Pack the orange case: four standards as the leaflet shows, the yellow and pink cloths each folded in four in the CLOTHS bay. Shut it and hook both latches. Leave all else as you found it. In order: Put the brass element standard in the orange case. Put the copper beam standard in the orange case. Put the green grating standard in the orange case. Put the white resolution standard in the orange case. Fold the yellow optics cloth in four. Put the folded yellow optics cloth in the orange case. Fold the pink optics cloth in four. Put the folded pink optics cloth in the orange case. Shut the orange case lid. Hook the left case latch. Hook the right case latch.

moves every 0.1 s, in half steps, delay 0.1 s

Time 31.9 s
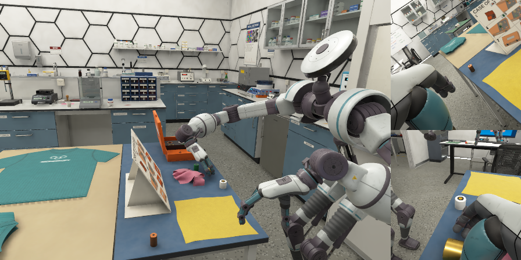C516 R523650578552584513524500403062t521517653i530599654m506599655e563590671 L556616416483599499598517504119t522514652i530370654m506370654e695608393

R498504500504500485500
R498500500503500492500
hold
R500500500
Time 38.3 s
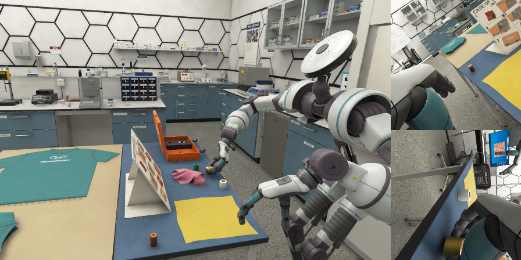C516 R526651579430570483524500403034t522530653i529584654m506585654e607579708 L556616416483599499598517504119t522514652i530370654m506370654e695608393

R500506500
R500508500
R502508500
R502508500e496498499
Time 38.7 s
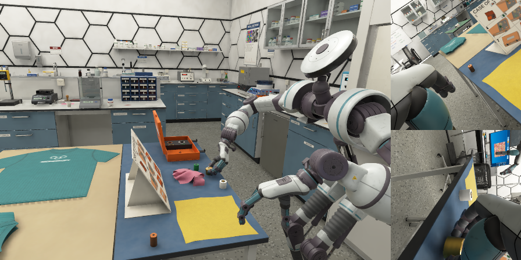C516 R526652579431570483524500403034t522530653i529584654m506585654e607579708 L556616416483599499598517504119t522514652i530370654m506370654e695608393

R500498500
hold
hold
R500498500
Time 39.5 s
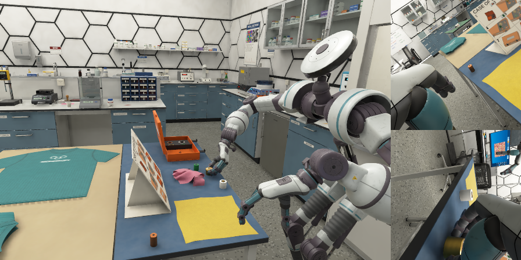C516 R526653579431570483524500403034t522530653i529584654m506585654e606579708 L556616416483599499598517504119t522514652i530370654m506370654e695608393

Rt500499500i500501500m500501500
hold
Rt500500499m500501500
Rt500500499i500501500
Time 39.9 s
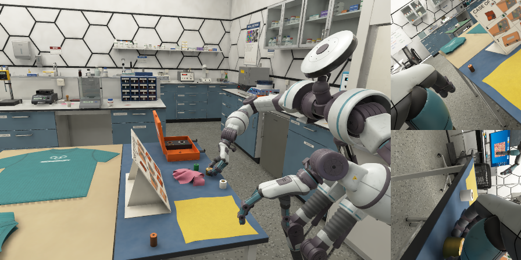C516 R526653579430570483524500403038t522528653i530586654m506587654e606579708 L556616416483598499598517504119t522514652i530370654m506370654e695608393

R500498500499502494500t500497500i500504500m500504500
R498494498500504488500t500492500i500509500m500507500
R498492498501508482500t500491500i500510500m500509500
R496492499503510475500t500495500i500505500m500506500
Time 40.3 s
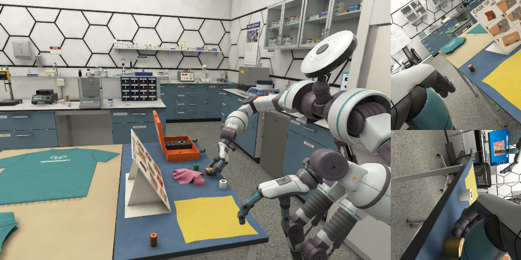C516 R526652579434573484522499402049t522523653i530593654m506592655e605579707 L556616416483599499598517504119t522514652i530370654m506370654e695608393

R496492499502512469500
R494492499501514465500
R494492499501514464500
R494492499501514464500
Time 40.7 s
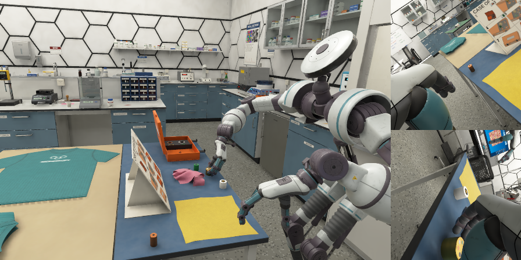C516 R525651579450586491512496401056t522519653i530596654m506596655e600579705 L556616416483599499598517504119t522514652i530370654m506370654e695608393

R495494497503514463500
R494496499503516465500
R494498499503516465500
R492498501501514465500
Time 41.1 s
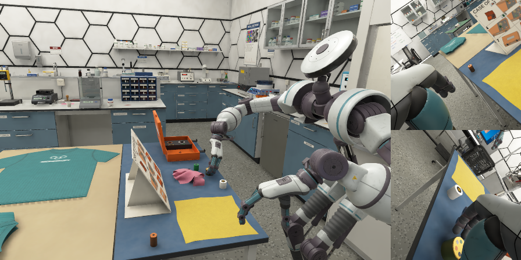C516 R525651579473596496501497400056t522519653i530596654m506596655e594581701 L556616416483599499598517504119t522514652i530370654m506370654e695608393

R494498499501512467500
R494500499502512471500
R496502499501510476500
R496502501501508482500
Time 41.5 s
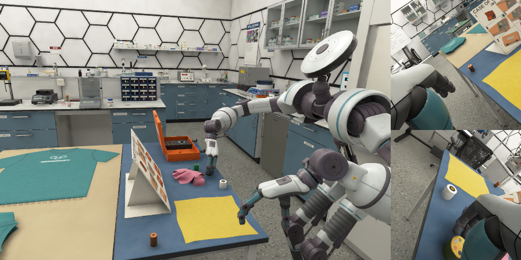C516 R525650579492600499493498400056t522519653i530596654m506596655e590583698 L556616416483599499598517504119t522514652i530370654m506370654e695608393

hold
hold
hold
Rt500504500i500497500m500496500
Rt500507500i500493500m500493500
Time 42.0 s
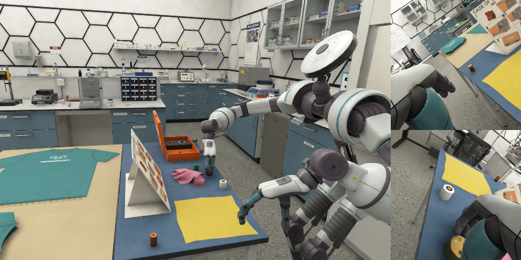C516 R525651579500600500489500401056t522519653i530596654m506596655e588584697 L556616416483598499598517504119t522514652i530370654m506370654e695608393

Rt500510500i500491500m500490500
Rt500511500i500490500m500490500
Rt500509500i500496500m500495500
Rt500502500i500501500m500500499
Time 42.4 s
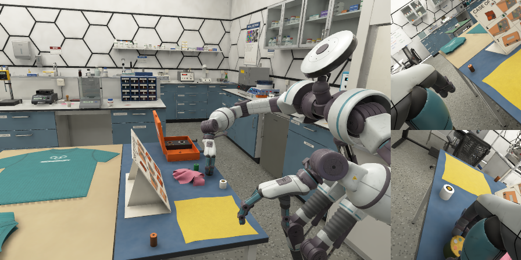C516 R525651579500600500489500401037t522529653i530587655m506587655e588584697 L556616416483599499598517504119t522514652i530370654m506370654e695608393

Rt500509498i500493498m500495498
Rt502522494i500483496m500490497
Rt503532489i500476493m501486496
R500500500t503529490i499480494
Rt502524493i499484496m501489497
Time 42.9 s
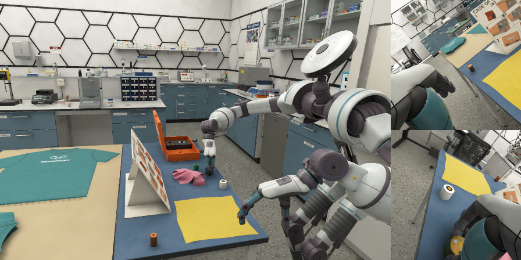C516 R525651579500600500489500401032t522532653i530583654m506586654e588584697 L556616416483599499598517504119t522514652i530370654m506370654e695608393

Rt502523493i499485496
hold
hold
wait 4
R500488498
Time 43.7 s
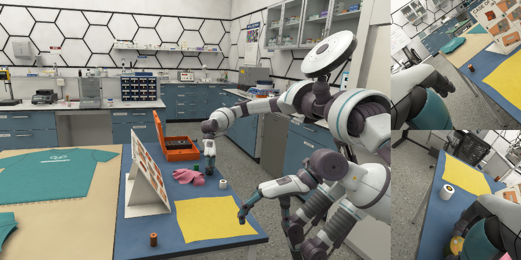C516 R525651579500600500489500401032t522531653i530583654m506585655e589584697 L556616416483599499598517504119t522514652i530370654m506370654e695608393

R500472500
R498448500t501526493i499484496
R497428505500502500500t502529491i499482495m500488496
R489414520500512500500t502533489i499479493m500487495
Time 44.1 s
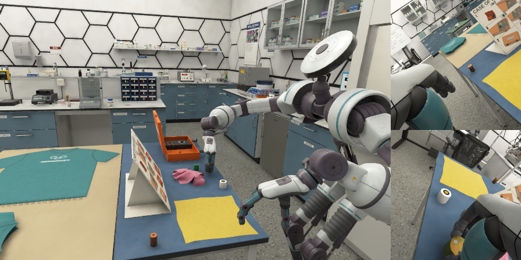C516 R525642579500600500489500401032t522531653i530583654m506585655e588581698 L556616416483599499598517504119t522514652i530370654m506370654e695608393

R479414537500522500500t502534488
R467436553500532500500t502533489
R462464560500536498500
R459486564500538500500t502532490i500480494
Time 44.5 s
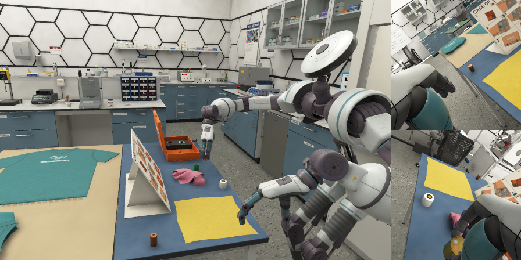C516 R520630587500600500472500404032t522532653i529583654m505585655e592576701 L556616416483598500598517504119t522514652i530370654m506370654e695608393

R459492564500538500500t502530490i500481494m501488496
R459496564500540502500t502529491i500482494
R459498564500540502500t502528492i499483495m501489497
R461498564500538502500t502527492i499484495
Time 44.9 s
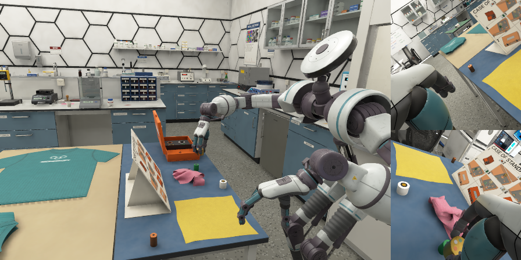C516 R510629602500600500444500417032t522532653i530583654m505585655e600570707 L556616416483598500598517504119t522514652i530370654m506370654e695608393

R461498564500538500500t502526492
R461498564500538500500e520480511
R460498562500538502500t501525493i499485496m501490496e518482510
R460496562500538502500e515488508
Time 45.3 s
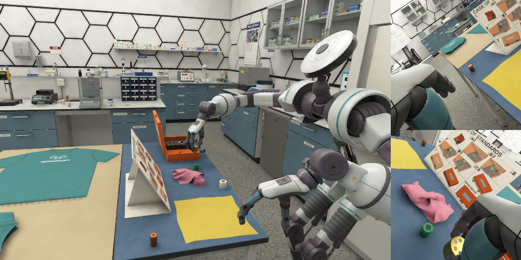C516 R502629613501600499426500432032t522532653i530583654m505585655e603568709 L556616416483598500598517504119t522514652i530370654m506370654e695608393

R461498564500538502500e513492506
R461496564500538502500e509490505
R458496562502538500500
R458498562502540500500
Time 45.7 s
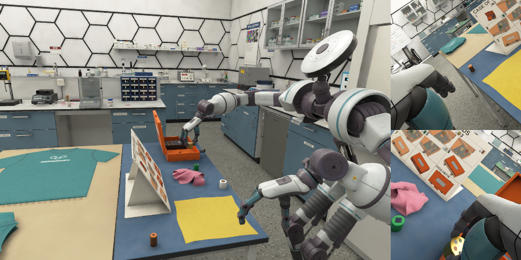C516 R493629628500600499409500458032t522531653i530583654m505585655e606566710 L556617416483599499598517504119t522514652i530370654m506370654e695608393

R458498562502540502500t502527492i500484495m502489496
R461498564500538502500
R460496562500538502500
R460498562502538500500
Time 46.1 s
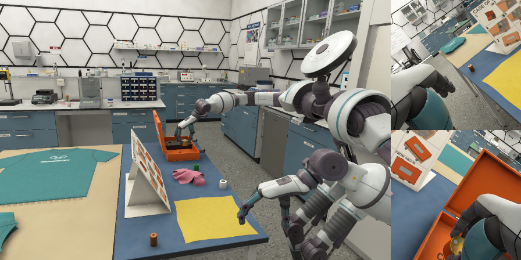C516 R484629641500600499401500484032t522531653i531582654m506585655e605566710 L556616416483599499598517504119t522514652i530370654m506370654e695608393

R460498562502538500500t502528491i498483495
R460498562502538500500
R461496564502538502500
R460496562502538502500
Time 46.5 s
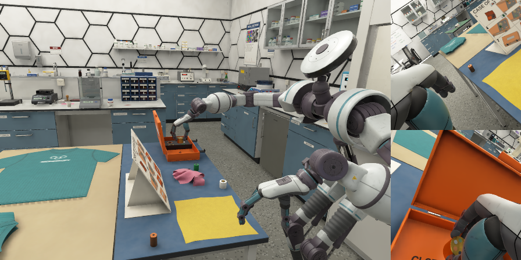C516 R477629652501600499400501508032t522531653i530583654m506585655e603568709 L556616416483599499598517504119t522514652i530370654m506370654e695608393

R460498562500538502500e478506489
R458498562500538500500e472506486
R458498562502540500500
R460504560502540500500
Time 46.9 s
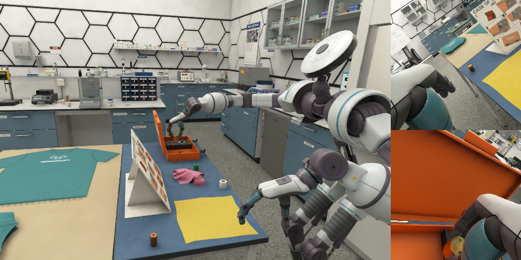C516 R468629665500600499406500535032t522532653i530583654m506585655e599569706 L556616416483599499598517504119t522514652i530370654m506370654e695608393

R462512560502538500500
R469530549502530500500
R477544536502520502500
R488548518502510502500
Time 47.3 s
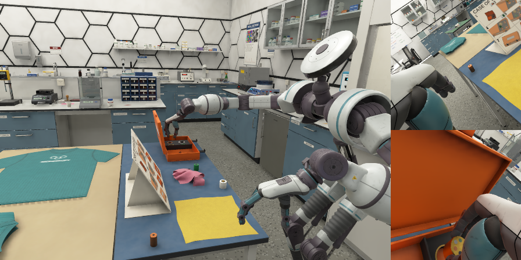C516 R461633676500600499417501556032t522532653i530583654m506585655e592573702 L556616416483599499598517504119t522514652i530370654m506370654e695608393

R495534507
R500518498502502500500
hold
hold
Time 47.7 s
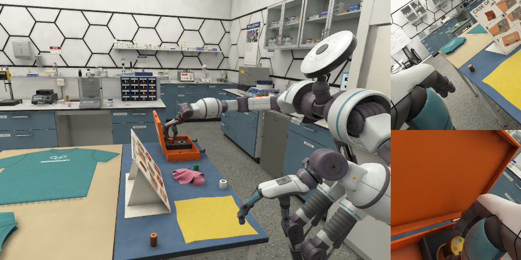C516 R459640678500600500419500559032t522532653i530583654m506585655e591576700 L556616416483599499598517504119t522514652i530370654m506370654e695608393

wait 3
R500500500
R500504500
R500508502
R500508502
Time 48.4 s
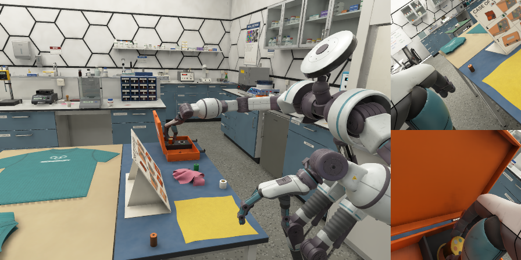C516 R459640678500600500419500559032t522532653i530583654m506585655e590577700 L556616416483599499598517504119t522514652i530370654m506370654e695608393

R500508502
R500510500
R500510500
R500510500
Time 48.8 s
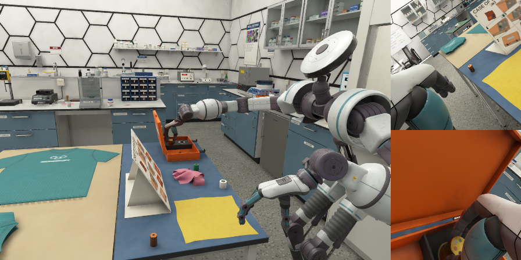C516 R459643678500600500419500559032t522532653i530583654m506585655e590577700 L556616416483599499598517504119t522514652i530370654m506370654e695608393

R500508502
R502508502
R502508500
R500512500e500496500
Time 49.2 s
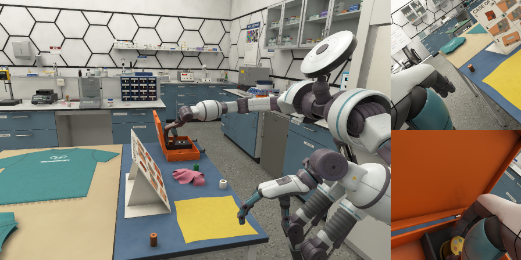C516 R459645678500600500419500559032t522531653i530583654m506585655e590578700 L556616416483599499598517504119t522514652i530370654m506370654e695608393

R498512500
R498508502
R502510502
R500510502
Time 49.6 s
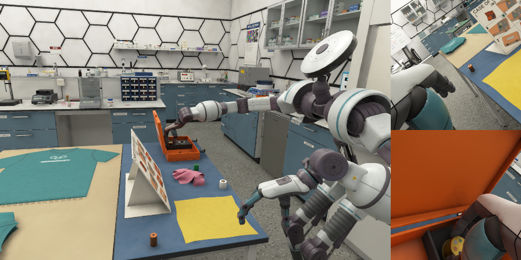C516 R459648678500600500419500559032t522531653i530582654m506585655e590578699 L556616416483599499598517504119t522514652i530370654m506370654e695608393

R500498500t503529492m500488496
Rt503529491
hold
R500498502
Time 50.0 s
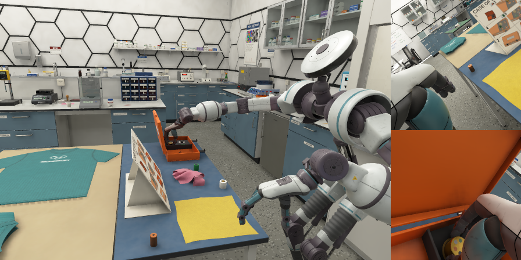C516 R459648678500600500419500559032t522531653i530582654m505584655e590578699 L556616416483599499598517504119t522514652i530370654m506370654e695608393

hold
hold
R500500502t501524494i500486496m501491497
Rt500509498i500495499m501496499
Rt500499500i500501500m500501500
